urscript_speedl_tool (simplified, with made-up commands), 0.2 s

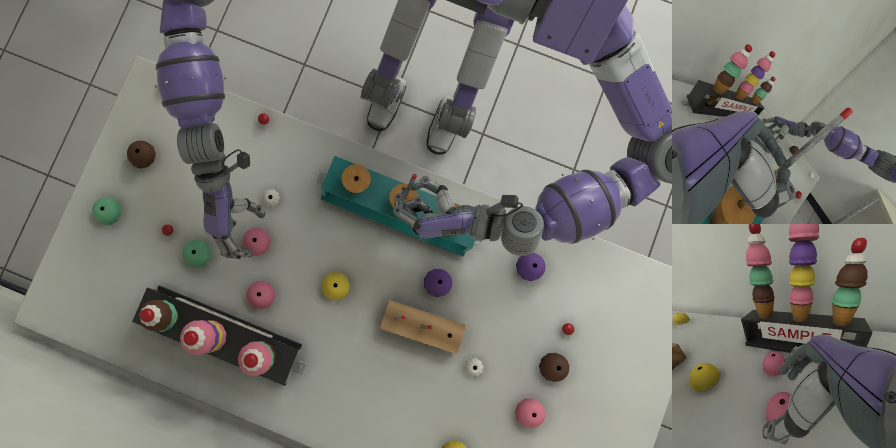R -172 1440 178, 53 82 -21, -37 0 -93, 66, tips 15 6 124, 24 87 126, 7 87 126, -10 40 66. L 118 1299 245, -60 24 76, 79 0 62, 0, tips 18 -35 106, 19 -54 108, 7 -45 64, -10 -42 56. Base. Camera 2256, 0 99 13, 100 0 0

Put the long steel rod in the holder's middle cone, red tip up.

right: speedl(in_tool([0.000, 0.000, 0.000, 0.00, 0.00, 0.00]), a=5)
right: rq_move(80)
right: set_thumb([0.000, 0.000, 0.000])
right: set_index([0.000, 0.000, 0.000])
right: set_middle([0.000, 0.000, 0.000])
right: set_ring([0.000, 0.000, 0.000])
left: speedl(in_tool([-0.032, 0.000, 0.007, 0.00, 0.00, 0.00]), a=5)
left: rq_move(255)
left: set_thumb([-0.009, 0.015, 0.010])
left: set_index([-0.005, -0.013, 0.009])
left: set_middle([0.000, 0.000, 0.000])
left: set_ring([0.000, 0.000, 0.000])
set_base([0.000, 0.000, 0.00])
